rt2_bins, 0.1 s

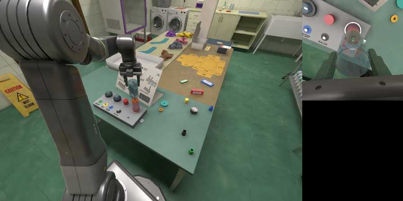R 309 -442 269, 0 0 -100, -80 -60 0, 57. Base. Head -52 45. Camera -120 -66 696, 43 -56 -71, -79 -62 0

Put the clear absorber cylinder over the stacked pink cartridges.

0 128 128 120 128 128 128 136 128 128 128 128 128
